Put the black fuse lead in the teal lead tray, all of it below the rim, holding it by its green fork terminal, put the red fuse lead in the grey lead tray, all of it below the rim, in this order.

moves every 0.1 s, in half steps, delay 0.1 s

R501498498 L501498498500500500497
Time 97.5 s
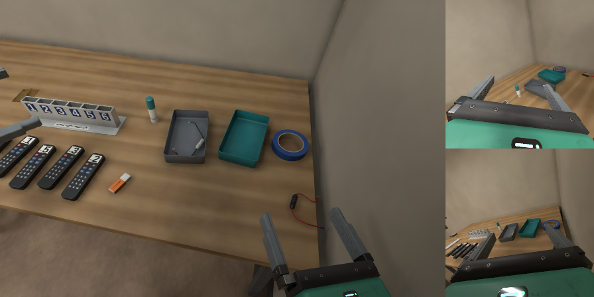C550 R534587293482507598597517517110e514582151 L410573342570507571563539433110e374559211

L505502504499500502500
L511510510497502503492
R498500499 L526520522493504508500
L541532535490504511488
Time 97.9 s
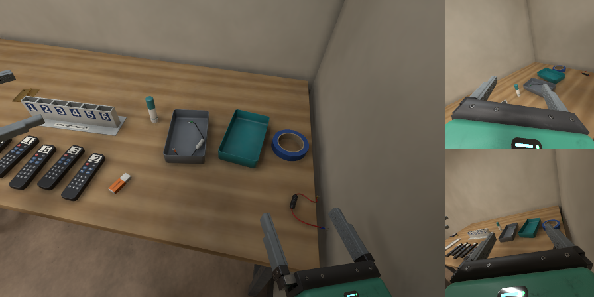C550 R534587292482507598597517517110e514582151 L412574344571510570562539432099e373559212

L554542546486506516500
L564550554483508519489
L567554557480508521500
L569556558480508521488e458512614
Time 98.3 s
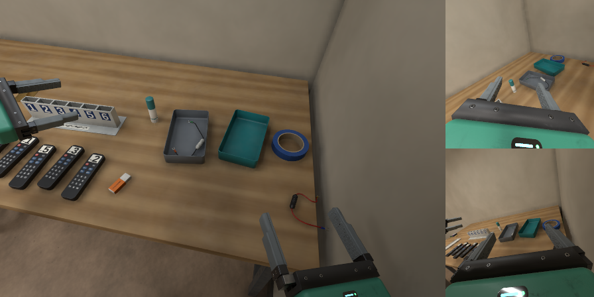C550 R534587293482507598597517516110e514582151 L424584355572526564554538425076e363560227

L569556558480508521500e490526613
L569554558480508521489
L567554557481508523500
L567554557481508523488
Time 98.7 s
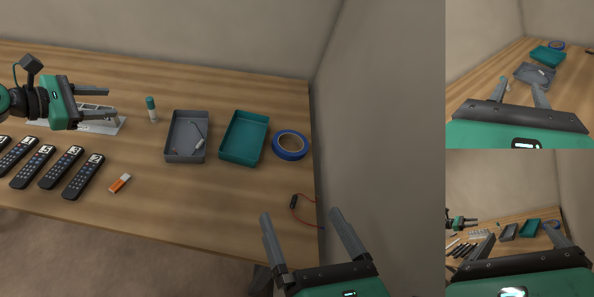C550 R534587293482508598597517516110e514582151 L439596368570546555543534416053e359565251

L567554557479506522500
L567554557480506521491
L565552555480508521500
L562552552479508522496
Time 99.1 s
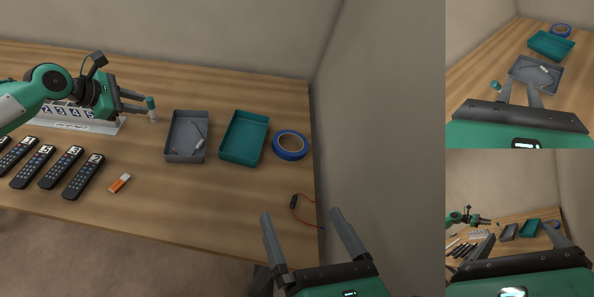C550 R534587293482508598597517516110e514582151 L453609381564563543534528410032e370572273

L557550548481508523500
L551546543482508521500
L546544537480508521500e557490590
L541542534482508521500
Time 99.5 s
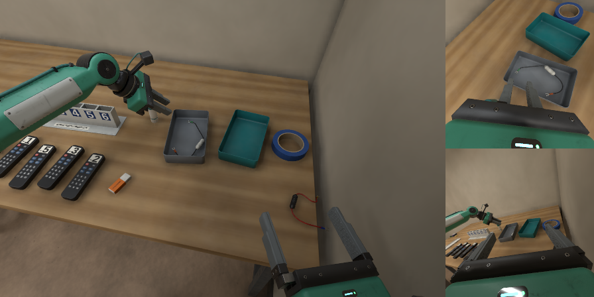C550 R534587293482508598597517516110e514582151 L465620391555578529524519405028e383574294

L535538527483508519500
L530532523483508517500
L524522517488506515500
L516514510492504510500
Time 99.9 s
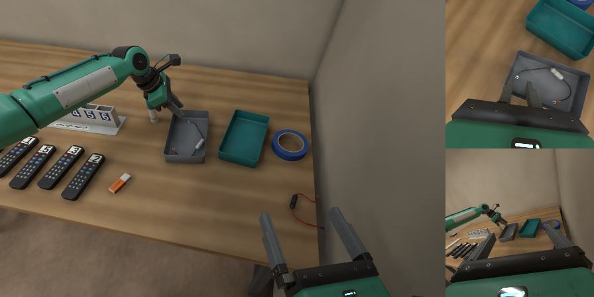C550 R534587293482508598597517516110e514582151 L473629398544589515516508402028e398570312

L508506503
L502500501
hold
hold
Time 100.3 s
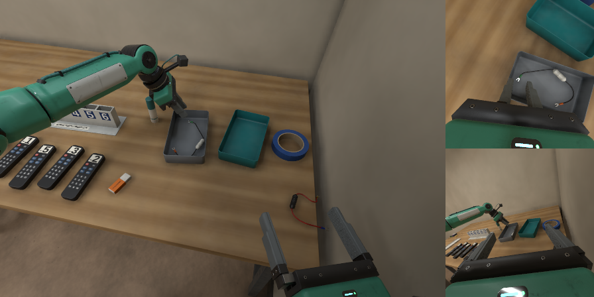C550 R534587293482507598597517516110e514582150 L474630399543590513515507401028e400570314

hold
hold
L501496496
L500496494
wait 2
L501496498
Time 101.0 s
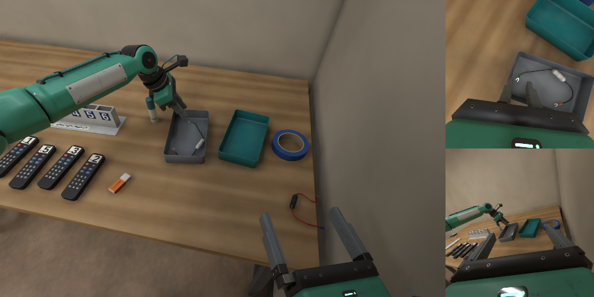C550 R534587293482508598597517516110e514582150 L474630398543589513515507401028e400570313

hold
L501496498500500500492
L501498496
L503500497
L506504496
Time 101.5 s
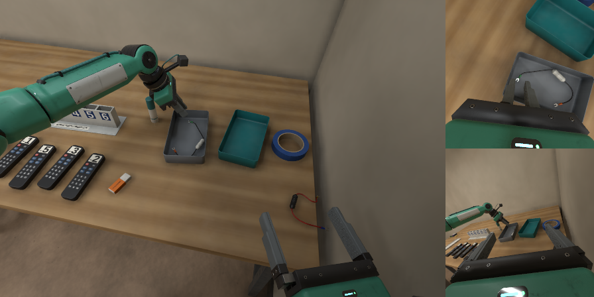C550 R534587293482507598597517516110e514582151 L474630398543590513515507401020e400570313

L508504496
L508504494
L508504496
L508504496
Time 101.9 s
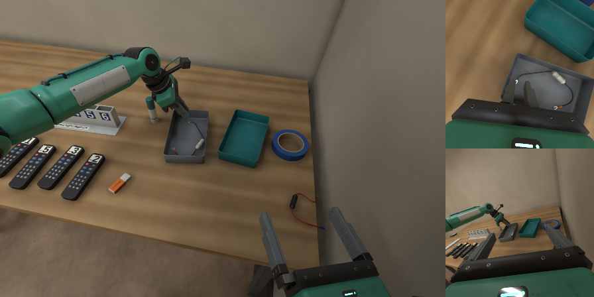C550 R534587293482508598597517516110e514582151 L476631398543590513515507401020e402570313

L508504496
L508504496
L508506496
L508506496
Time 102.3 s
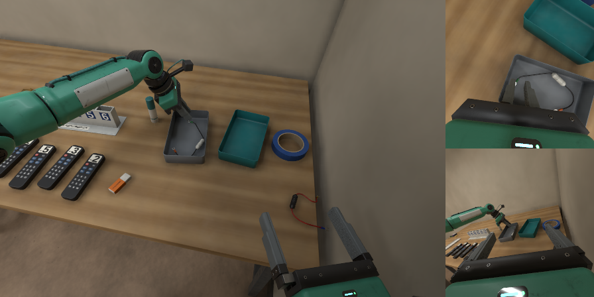C550 R534587293482508598597517516110e514582150 L478633398543590513515507401020e404571313

L507506498
L504506499
L504506499499500502500
L504508499
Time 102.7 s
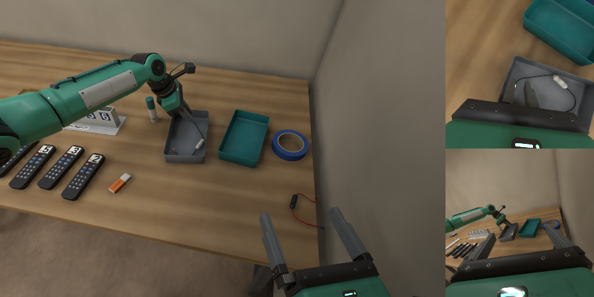C550 R534587293482508598597517516110e514582150 L479635398542590512515507401020e405571314

L504506501
L502506501
L502506501
L504508499
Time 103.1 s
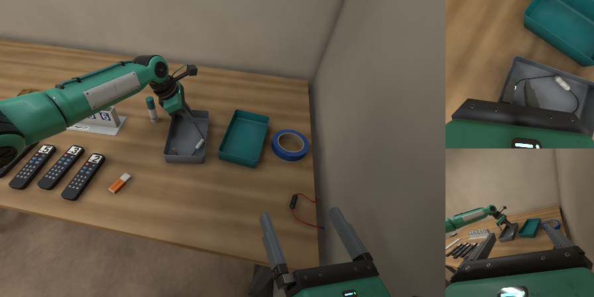C550 R534587293482508598597517516110e514582150 L480637398542590512515507401020e407570314

L504508501
L502508501
L503506499
L503508499
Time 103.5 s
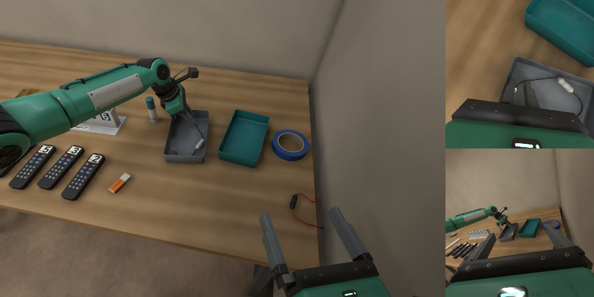C550 R534587293482508598597517516110e514582150 L480639399542590512515507401020e408570315

L501508498
L501506498
L501506496
L501506496
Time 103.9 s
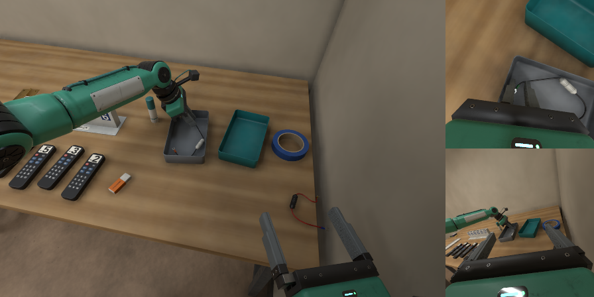C550 R534587293482508598597517516110e514582150 L481641399542590512515507401020e410570315

L501498498
hold
hold
hold
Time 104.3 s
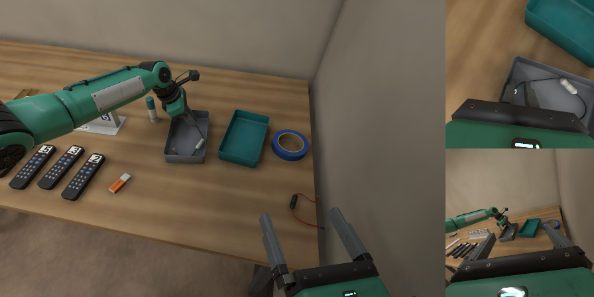C550 R534587293482508598597517516110e514582151 L481641399542590512515507401020e410570315

hold
hold
L499496496
L499494496500500500480
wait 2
